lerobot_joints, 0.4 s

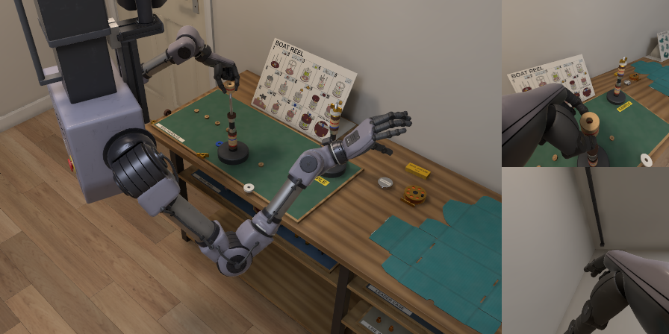R joints 26 14 111 138 30 -136, 684 -318 495, 92 -36 -18, 16 -9 98, 96, tips 15 -12 123, 26 105 124, 5 106 125, -16 106 122, -40 102 103. L joints 12 49 121 60 -79 45, 504 340 311, -1 -49 -87, -99 -12 8, 13, tips 14 -27 124, 22 -66 126, 5 -44 63, -12 -42 56, -28 -40 51. Torso joints 491. Base. Camera -134 -1170 1369, 32 68 -66, 90 -44 -1
{"right_j1.pos": 25.8, "right_j2.pos": 14.3, "right_j3.pos": 110.5, "right_j4.pos": 137.9, "right_j5.pos": 30.2, "right_j6.pos": -135.7, "right_grip.pos": 100, "right_thumb_x.pos": 15.0, "right_thumb_y.pos": -12.1, "right_thumb_z.pos": 123.1, "right_index_x.pos": 25.9, "right_index_y.pos": 105.5, "right_index_z.pos": 124.4, "right_middle_x.pos": 5.0, "right_middle_y.pos": 106.4, "right_middle_z.pos": 125.3, "right_ring_x.pos": -16.1, "right_ring_y.pos": 106.2, "right_ring_z.pos": 121.7, "right_little_x.pos": -39.7, "right_little_y.pos": 102.0, "right_little_z.pos": 103.2, "left_j1.pos": 12.0, "left_j2.pos": 48.8, "left_j3.pos": 121.4, "left_j4.pos": 60.0, "left_j5.pos": -78.8, "left_j6.pos": 44.9, "left_grip.pos": 14, "left_thumb_x.pos": 14.1, "left_thumb_y.pos": -26.8, "left_thumb_z.pos": 124.1, "left_index_x.pos": 22.1, "left_index_y.pos": -65.5, "left_index_z.pos": 125.8, "left_middle_x.pos": 5.0, "left_middle_y.pos": -44.4, "left_middle_z.pos": 62.7, "left_ring_x.pos": -11.7, "left_ring_y.pos": -42.4, "left_ring_z.pos": 56.3, "left_little_x.pos": -27.6, "left_little_y.pos": -39.7, "left_little_z.pos": 50.8, "t1.pos": 490.8, "forward.pos": 0.0, "left.pos": 0.0, "turn_left.pos": 0.0}

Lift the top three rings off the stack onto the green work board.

{"right_j1.pos": 25.8, "right_j2.pos": 14.3, "right_j3.pos": 110.5, "right_j4.pos": 137.9, "right_j5.pos": 30.2, "right_j6.pos": -135.7, "right_grip.pos": 100, "right_thumb_x.pos": 15.0, "right_thumb_y.pos": -12.0, "right_thumb_z.pos": 123.1, "right_index_x.pos": 25.9, "right_index_y.pos": 105.4, "right_index_z.pos": 124.4, "right_middle_x.pos": 5.0, "right_middle_y.pos": 106.3, "right_middle_z.pos": 125.3, "right_ring_x.pos": -16.1, "right_ring_y.pos": 106.2, "right_ring_z.pos": 121.8, "right_little_x.pos": -39.7, "right_little_y.pos": 102.0, "right_little_z.pos": 103.2, "left_j1.pos": 13.8, "left_j2.pos": 56.5, "left_j3.pos": 117.1, "left_j4.pos": 66.8, "left_j5.pos": -75.2, "left_j6.pos": 44.5, "left_grip.pos": 0, "left_thumb_x.pos": 16.4, "left_thumb_y.pos": -38.4, "left_thumb_z.pos": 121.2, "left_index_x.pos": 21.1, "left_index_y.pos": -53.8, "left_index_z.pos": 122.5, "left_middle_x.pos": 5.0, "left_middle_y.pos": -44.4, "left_middle_z.pos": 62.6, "left_ring_x.pos": -11.6, "left_ring_y.pos": -42.4, "left_ring_z.pos": 56.2, "left_little_x.pos": -27.4, "left_little_y.pos": -39.8, "left_little_z.pos": 50.8, "t1.pos": 490.8, "forward.pos": 0.0, "left.pos": -0.2, "turn_left.pos": 0.0}
